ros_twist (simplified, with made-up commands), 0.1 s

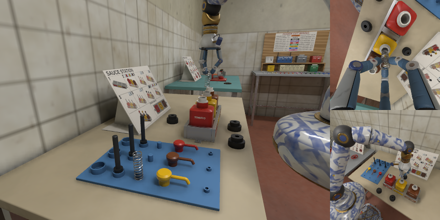R 447 -290 253, 0 0 -100, 100 1 0, 19, tips 0 -18 146, 16 9 147, -15 8 146. Base. Camera 346 524 314, 34 -90 -29, -94 -35 -2

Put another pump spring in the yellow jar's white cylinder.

twist: {linear: {x: -0.003, y: -0.006, z: -0.009}, angular: {x: 0.00, y: 0.00, z: 0.00}}
gripper: {position: 0.005}
thumb: {thumb_x: 0.000, thumb_y: 0.000, thumb_z: 0.000}
index: {index_x: 0.000, index_y: 0.000, index_z: 0.000}
middle: {middle_x: 0.000, middle_y: 0.000, middle_z: 0.000}
cmd_vel: {linear: {x: 0.000, y: 0.000}, angular: {z: 0.00}}
